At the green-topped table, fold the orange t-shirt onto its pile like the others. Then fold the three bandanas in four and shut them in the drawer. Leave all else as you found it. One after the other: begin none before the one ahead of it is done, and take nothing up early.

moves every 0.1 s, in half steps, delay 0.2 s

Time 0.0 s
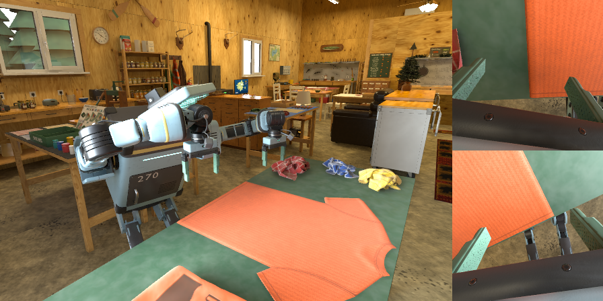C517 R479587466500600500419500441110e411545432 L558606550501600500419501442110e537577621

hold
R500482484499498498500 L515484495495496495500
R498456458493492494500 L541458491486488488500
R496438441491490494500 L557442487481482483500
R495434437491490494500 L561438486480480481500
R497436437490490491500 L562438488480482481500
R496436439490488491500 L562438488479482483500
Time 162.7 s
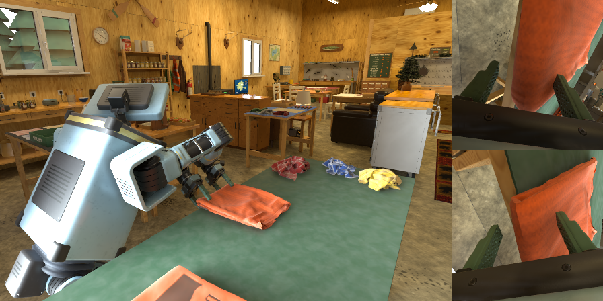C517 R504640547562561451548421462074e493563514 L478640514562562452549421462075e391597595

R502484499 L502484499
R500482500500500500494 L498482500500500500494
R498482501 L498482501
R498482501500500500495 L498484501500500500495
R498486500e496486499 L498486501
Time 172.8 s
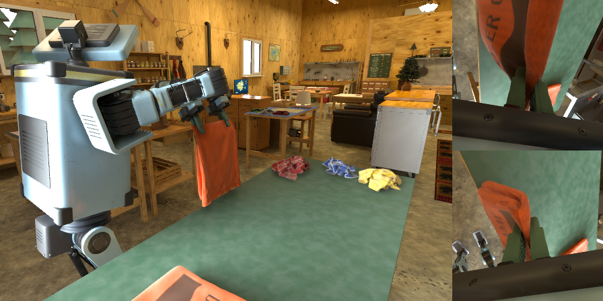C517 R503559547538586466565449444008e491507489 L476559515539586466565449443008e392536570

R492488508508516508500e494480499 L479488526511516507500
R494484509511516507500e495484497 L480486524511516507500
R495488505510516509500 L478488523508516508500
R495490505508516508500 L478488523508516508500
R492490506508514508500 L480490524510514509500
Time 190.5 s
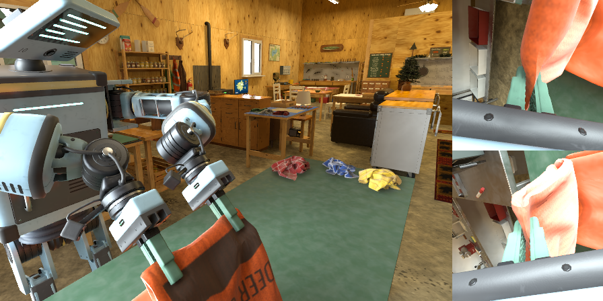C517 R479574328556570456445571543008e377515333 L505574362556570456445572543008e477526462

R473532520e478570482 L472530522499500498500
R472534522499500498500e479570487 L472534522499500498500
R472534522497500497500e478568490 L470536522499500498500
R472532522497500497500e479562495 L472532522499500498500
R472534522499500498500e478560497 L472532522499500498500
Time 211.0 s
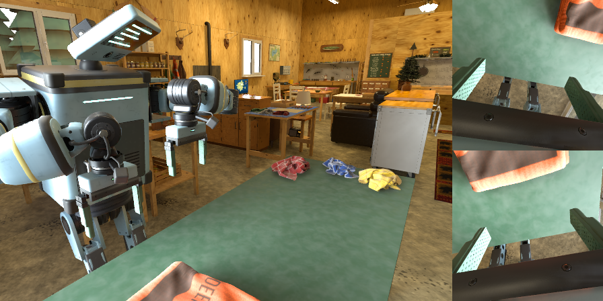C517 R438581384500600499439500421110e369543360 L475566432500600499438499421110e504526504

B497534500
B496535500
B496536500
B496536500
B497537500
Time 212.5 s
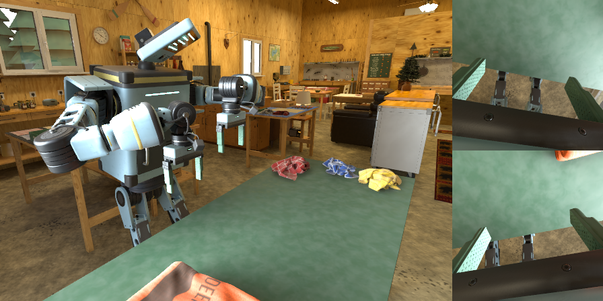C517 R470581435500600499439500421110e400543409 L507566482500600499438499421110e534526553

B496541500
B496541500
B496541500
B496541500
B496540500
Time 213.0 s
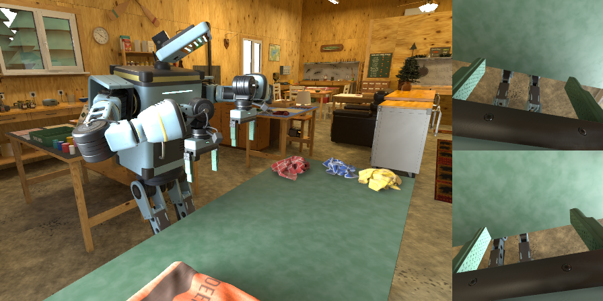C517 R482581454500600499439500421110e412543428 L519566501500600499438499421110e546526572

B496540500
B496540500
B496541500
B496540500
B496539500
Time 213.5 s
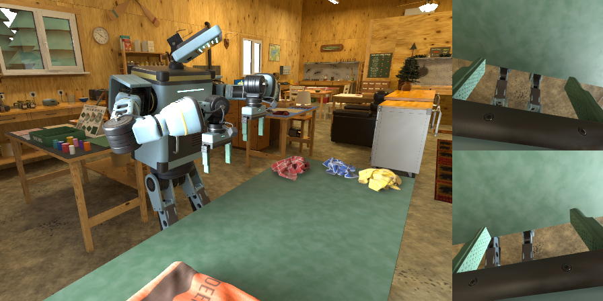C517 R495581475500600499439500421110e426543451 L532566522500600499438499421110e561526595

B497539500
B497539500
B496538500
B496537500
B496537500
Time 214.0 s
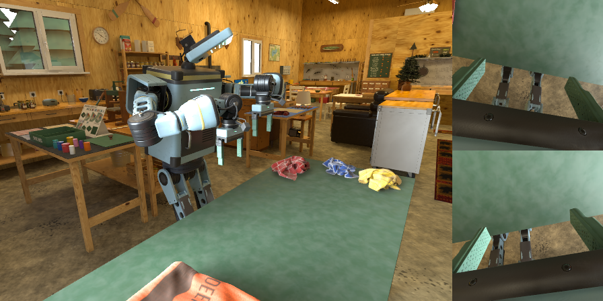C517 R506581491500600499439500421110e436543465 L543566539500600499438499421110e570526609

B496537500
B497536500
B497535500
B497534500
B496533500
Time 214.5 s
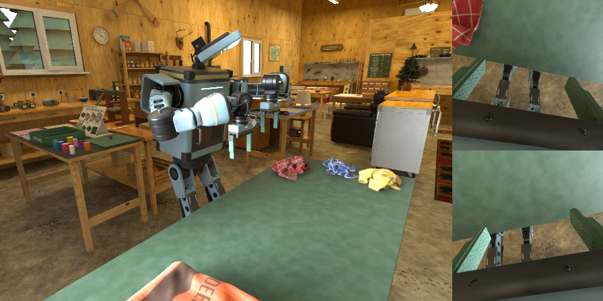C517 R517581509500600499439500421110e447543483 L554566556500600499438499421110e581526627

B496532500
B497532500
B497531500
B497530500
B497529500
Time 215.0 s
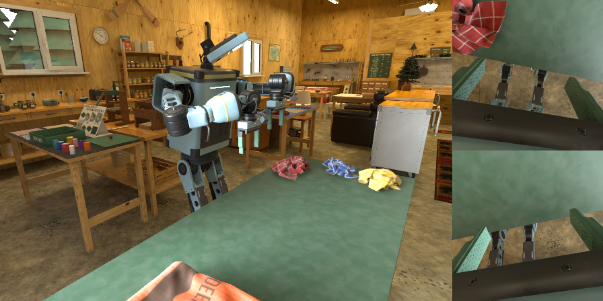C517 R526581525500600499439500421110e457543498 L564566572500600499438499421110e591526642

B498528500
B498527500
B497525500
B497524500
B498523500
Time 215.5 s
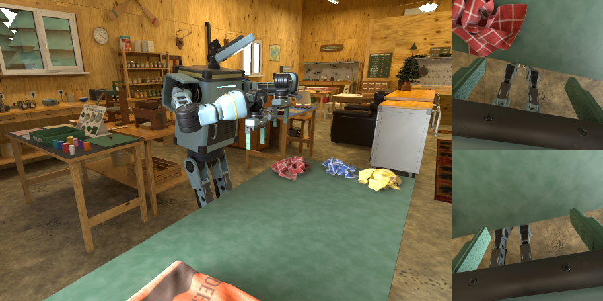C517 R535581538500600499439500421110e465543512 L572566585500600499438499421110e600526656

B498523500
B498521501
B498520500
B498519500
B498517500
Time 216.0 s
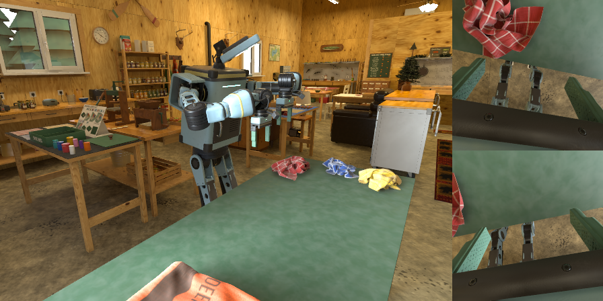C517 R542581549500600499439500421110e472543522 L579566596500600499439499421110e606526667

B499516500
B499515500
B499513500
B499511500
B499510500
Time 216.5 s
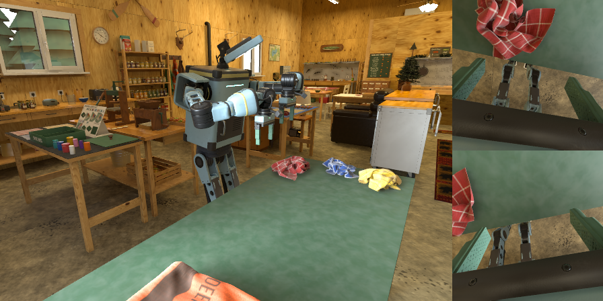C517 R547581557500600499439500421110e477543530 L584566604500600499439499421110e611526675

B499509500
B499508500
B499507500
B499505500
B500504500
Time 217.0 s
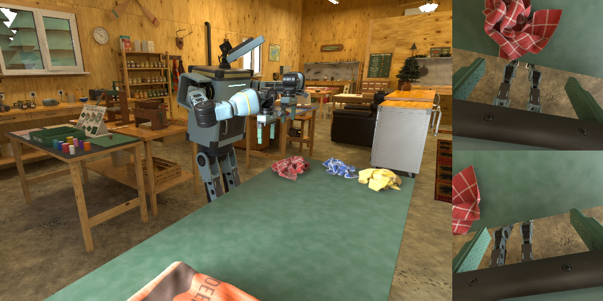C517 R550581561500600499439500421110e480543535 L587566609500600499439499421110e614526679

hold
hold
hold
hold
hold
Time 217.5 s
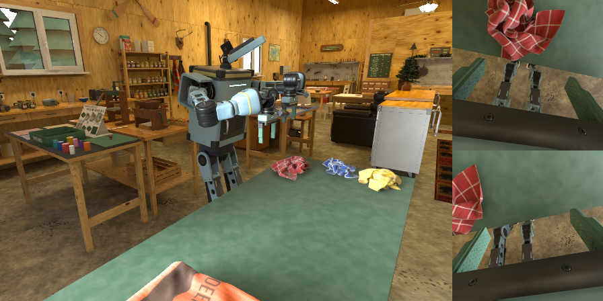C517 R551581563500600499439500421110e481543536 L588566610500600499439499421110e615526681

hold
R502502500500500500493 L502502500500502500493
R510512502 L511516498498512501500
R521524507500500500488 L519532496493524502488
R524530510 L526540496491528502500
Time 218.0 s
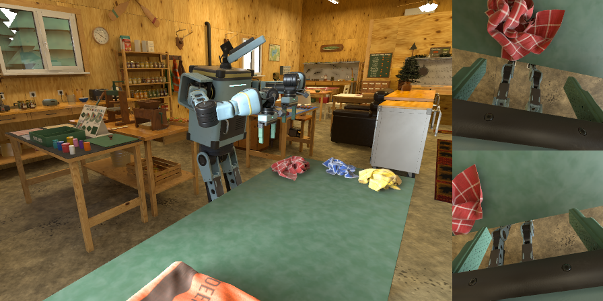C517 R551581563500600499439500421103e481543536 L588566610500600499437499422103e615526681

R526530510500500500493 L526540496491530502493
R525528508 L524538495493530502500
R523528508500500500493 L523538497494528501493
R523530508 L523540497492528500500
R525530508500500500493 L524540495491528502493
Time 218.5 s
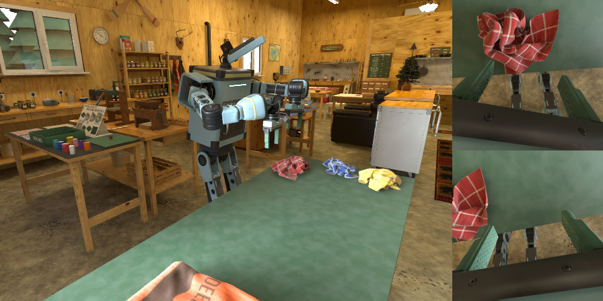C517 R558589565500600500439500421082e487546539 L595577609496600493419493442082e617533686

R525528508 L524538495491528502500
R524528510500500498493 L524538495491530502493
R525530508 L523538497493530502500
R525530508500500500492 L523538497493528502492
R525528508 L523538497491528502500
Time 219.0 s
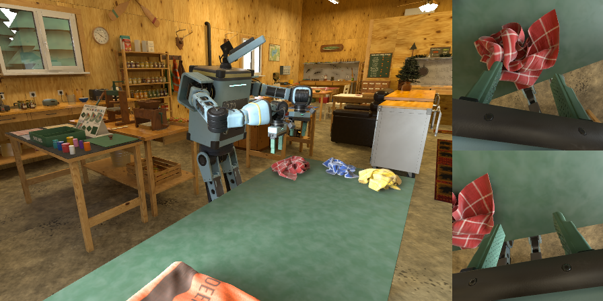C517 R565597567500600500439500421067e492550542 L601588608492599487406488468068e618539690

R524528510 L522538495492528500497
R524530510 L518536492492528498500e499512504
R524530510500500500495 L513536491490528498496e498510501
R524528512 L511536490490528498500
R524526512500500498497 L513534491491528496497
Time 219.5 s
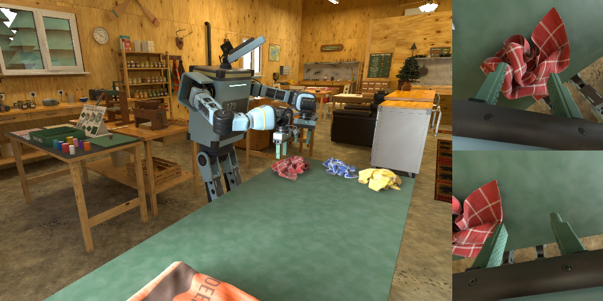C517 R572605570500600500439500421054e498554546 L607598606487598483401486495053e618544692

R523530514 L513536489491528496500
R526530512500500500497 L511536488491528496496
R526528512 L511534488491528496500
R524528512500500500497 L511534488490528498497
R524528512 L511536490490528498500
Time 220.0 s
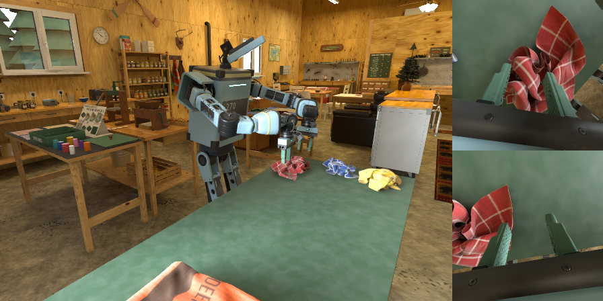C517 R579614573500600500439500421048e505558552 L611609603485596478404491526046e616550692

R526528512500500500497 L511536490491528496496
R526528512 L511536488491528496500
R524530512 L511534488491528496496
R524530512 L511534490491526496500
R522526511 L510532492493526496500
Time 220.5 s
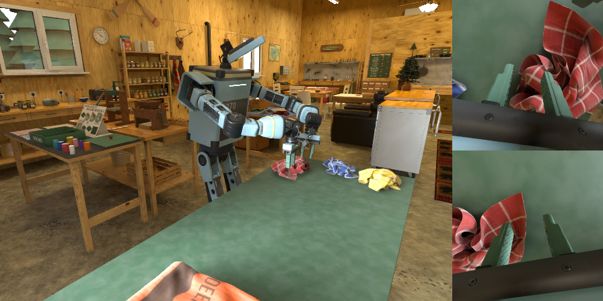C517 R585621576499600500439500421042e511560557 L613618600481595474413496549035e614554690

R515516508 L508520494494516499500
R504506501499500498497
R500500500
Re501494496
hold
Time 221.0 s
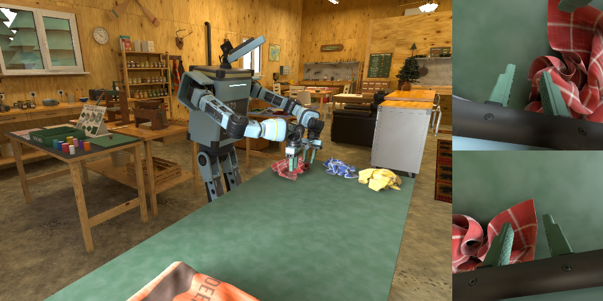C517 R589626578500600500439500421039e515562562 L615623599479594473421500562035e611558688

hold
hold
hold
R499506498 L503508497
R499512498502502500500 L505516495
R497516497 L508520494
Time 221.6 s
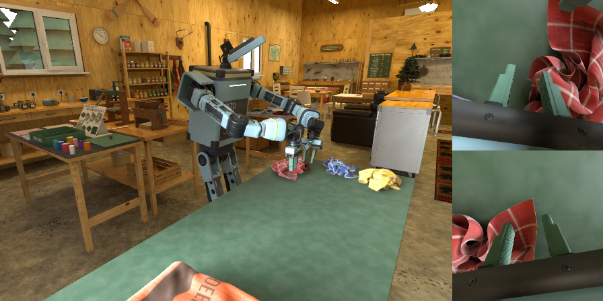C517 R589626578500600500439500421039e514562562 L615623599479594473421500561035e611558687

R499514498 L508518492
R497516497 L508518492
R496516499500500502500 L508518494502502499500
R499516498 L503520497
R500516498 L500520500500500500500
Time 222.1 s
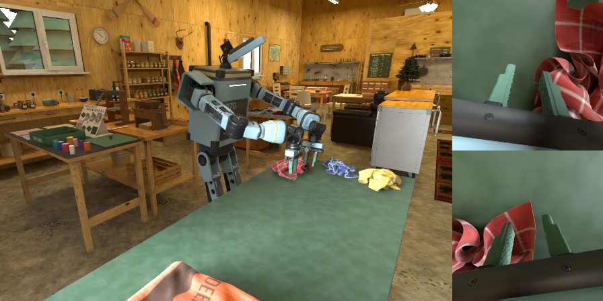C517 R589629577500600501438501422039e514563562 L617628597479594473421500561035e609560684

R500518500 L500522502
R500516500 L500518502
R500518500 L490512506
R500522500 L485508511e508500516
R500520502 L489512510
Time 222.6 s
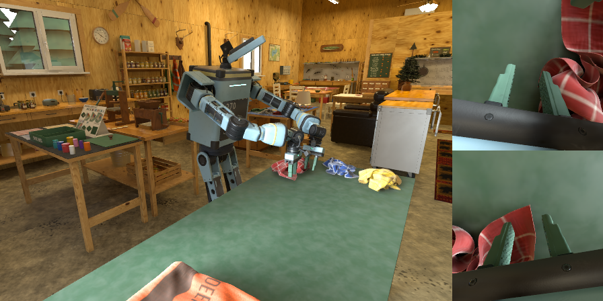C517 R588634577499600500438500422039e514565564 L618633597479594474421500562035e607562682

R500516500 L495518503
R500514500 L500520502
R500516500 L500520500
L500512500
hold
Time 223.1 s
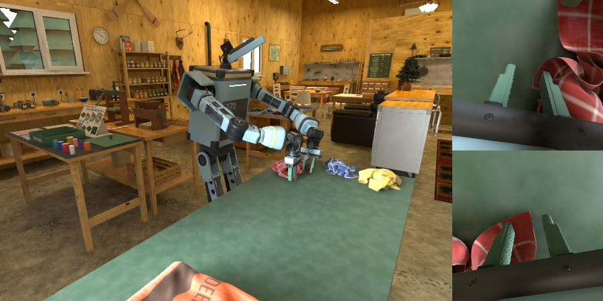C517 R588640577499600500438500422039e515567566 L615638599479594474421500562035e607564684

hold
hold
R500502500500500500494 L500500500500500500495
R501502502 L498500501
R503504503499498498493 L495500503498500500494
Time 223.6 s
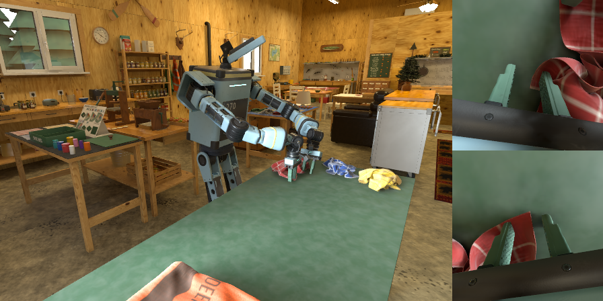C517 R588640577500600500438500422033e515567566 L615639599479594474421500562030e607564684

R505504505
R503504505500500500492 L497500503500498500494
R505504505 L497500503
R503504505500500502493 L497500503500500500494
R503504505 L498500501
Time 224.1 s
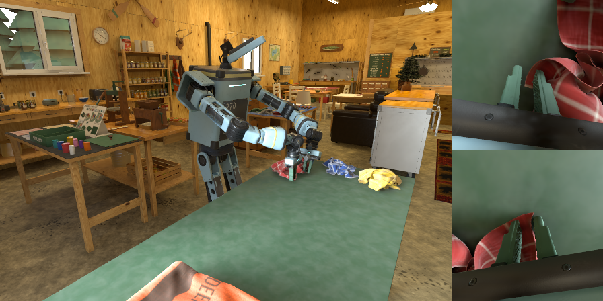C517 R589640578501600500438501421018e515568567 L614639599479594473421500561018e607564685

R503504505500500500496 L498500501500500500496
R504504507 L495500503
R503504505500500500495 L495502503500500500495
R502504507 L497500503
R503504505 L498500501
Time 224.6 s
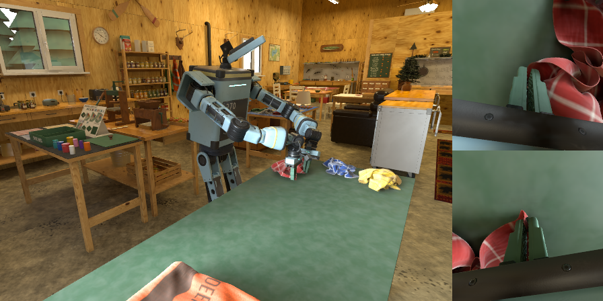C517 R591640579501600500439501421002e516568568 L613639600479594473421500561001e608565686

L498500501
hold
hold
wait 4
R500490498500492502500 L505488497
R499476494500486502500 L508476494
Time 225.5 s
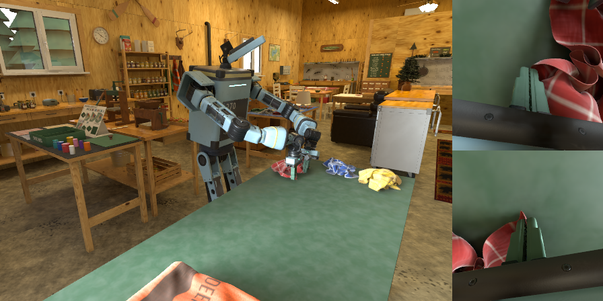C517 R591640580501600500439500421002e517568568 L613639601479594473421500561001e608565687

R498468489500484500500 L510472492
R497468489500482500500 L507474496
R497470489502478499500e493480478 L505474497
R497470489503474495500 L505472503
R495472486504474493500 L505472505500500502500
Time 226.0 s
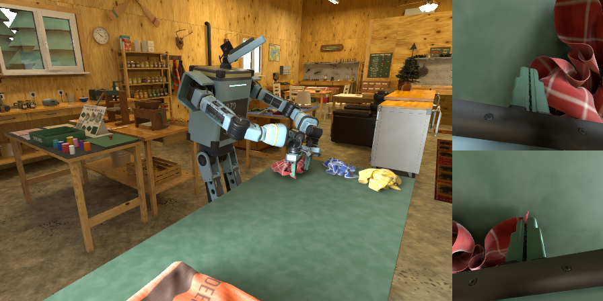C517 R591634578500600500449500414002e516565565 L614633599479594473421500561001e609562687

R493474486506474493500 L503472503
R495472485506472493500 L501472502
R495472486504472493500 L503472505
R495472486504474491500 L503474505500500502500
R493474488506474493500 L503474505e510482509
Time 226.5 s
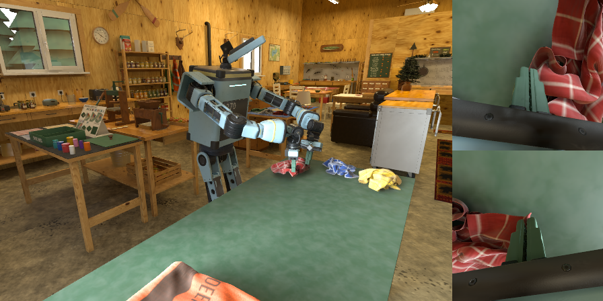C517 R589626574506600504472506404002e511561558 L615626600479594472421500561001e611559689

R493472486506474493500 L503472505
R495472486504474493500 L503472505
R495472486504474493500 L503472505498500501500
R495472486504472493500 L503472503
R495472486504472491500 L505472505
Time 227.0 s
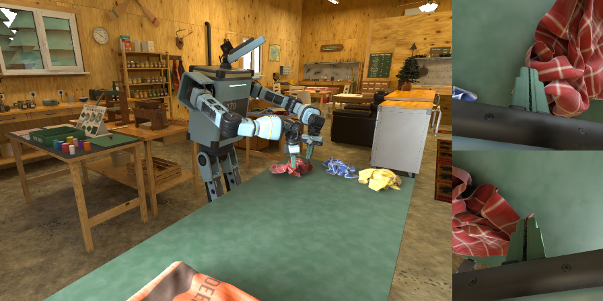C517 R587618571512599511500511401002e505558551 L616617602478593472421500561001e614555692

R493474488506474491500 L503472505
R493474488506474493500 L503472503
R493474488503476495500 L503474503
R496482493501484496500 L501484502500502502500
hold
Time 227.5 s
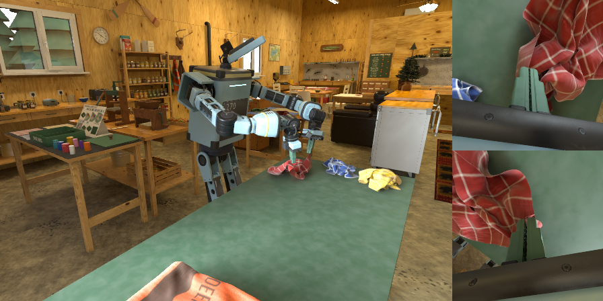C517 R586611567515597518524514404002e501556548 L617610603478593471421500561001e616552694

hold
hold
hold
hold
hold
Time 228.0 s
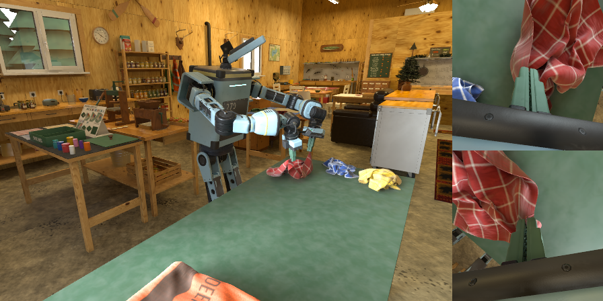C517 R585609566516597520530514406002e500555547 L618608603476593471422499562001e616551694

hold
hold
hold
hold
hold
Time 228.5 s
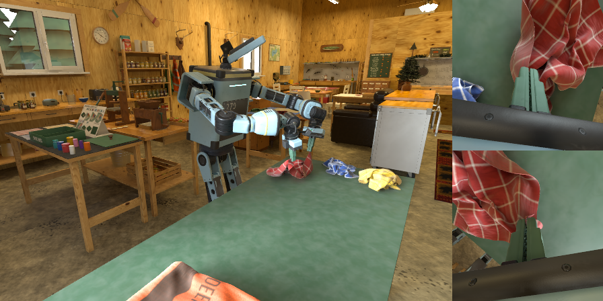C517 R585609566516597520530514406002e500555547 L617608603476593471422499562001e616551694

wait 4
R499476494498490493500e490484489 L505476505497498497500
R499452487495478485500e482474481 L508452508493498494500
R499440487496474483500 L510440509493500494500
R497446489495474485500 L508444510495502497500
R497444485494474484500 L510446511495500497500
R499442485495474485500 L512444509493500496500
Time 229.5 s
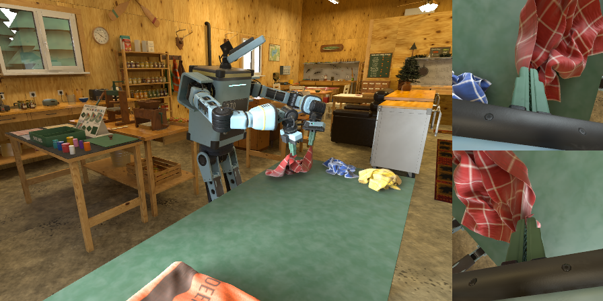C517 R585599564522595520545508411002e497550544 L619598605480592467421505562001e618548698

R499442487495474485500 L508444508493500496500e509472521
R498442489494474484500 L508444510493500494500
R497444487494474484500 L510442511493500494500
R497444487496474483500 L510444509495500497500
R497444487496474483500 L508444508495500497500
